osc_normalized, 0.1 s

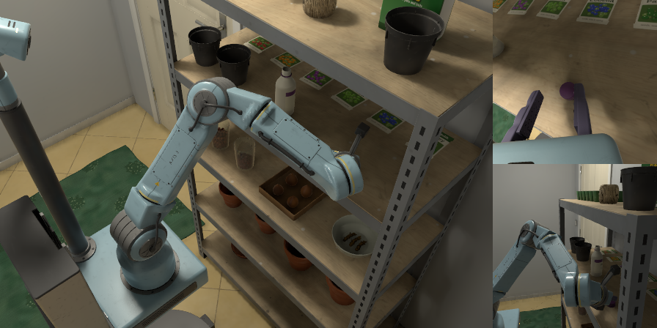R 545 -256 47, 74 43 -51, 51 -86 1, 48. Base. Camera -172 -716 901, 44 52 -73, 76 -65 -2

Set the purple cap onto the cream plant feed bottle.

[0.015, 0.011, -0.044, 0.000, 0.000, 0.000, -0.32, 0.000, 0.000, 0.000]
